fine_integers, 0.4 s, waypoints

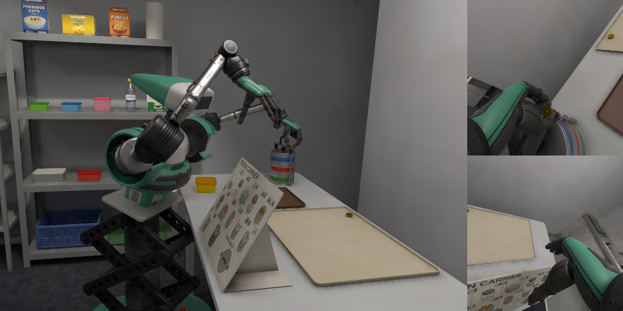R 495 -136 1169, 0 0 -100, 100 0 0, 96, tips 15 -12 123, 21 106 124, 4 106 125, -13 107 122, -28 104 102. L 397 661 964, 0 0 -100, -97 -24 0, 19, tips 15 -29 124, 24 -63 126, 6 -63 125, -10 -43 56, -22 -41 51. Base. Camera 867 -1206 1312, -38 90 -21, 92 39 3
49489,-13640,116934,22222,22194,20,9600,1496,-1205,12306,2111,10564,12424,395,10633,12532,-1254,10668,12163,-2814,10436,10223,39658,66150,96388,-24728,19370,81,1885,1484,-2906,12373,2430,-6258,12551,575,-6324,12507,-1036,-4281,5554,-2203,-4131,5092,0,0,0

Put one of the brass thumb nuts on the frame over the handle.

49443,-13628,116991,22217,22189,21,9600,1492,-1200,12307,2112,10562,12425,393,10631,12533,-1256,10666,12164,-2815,10434,10224,39532,66206,96389,-22380,22068,12,2290,1526,-2658,12385,2424,-6512,12567,571,-6534,12533,-1072,-4231,5602,-2144,-4087,5137,-10,-2,5
